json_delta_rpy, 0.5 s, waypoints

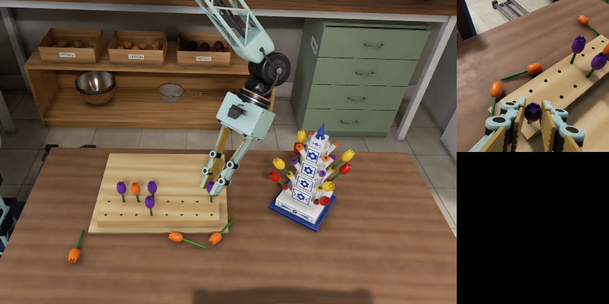R 832 -270 102, -42 -45 -79, -69 72 -4, 23. Base. Camera 792 -1002 870, 8 74 -66, 100 -6 5

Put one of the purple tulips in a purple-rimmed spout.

{"arm": {"position": {"x": 1.9, "y": 2.7, "z": 39.0}, "rotation": {"roll": -0.1, "pitch": -1.0, "yaw": 0.1}, "grip": 0.09}, "base": {"forward": 0.1, "left": 0.0, "turn_left": 0.0}}
